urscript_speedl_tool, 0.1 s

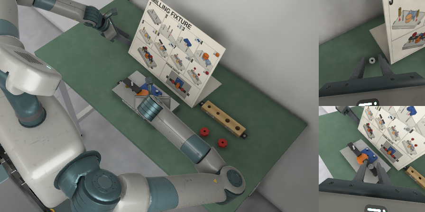R -4 1168 791, 3 75 66, 100 0 -5, 37. L -130 1257 1188, 56 79 24, 40 0 -92, 46. Camera 2124, 1 84 54, 100 -2 0

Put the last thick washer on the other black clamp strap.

speedl(in_tool([-0.053, 0.128, -0.061, 0.51, -0.47, -0.86]), a=5) # right
rq_move(178) # right
speedl(in_tool([-0.004, 0.003, 0.000, -0.02, 0.00, -0.01]), a=5) # left
rq_move(236) # left
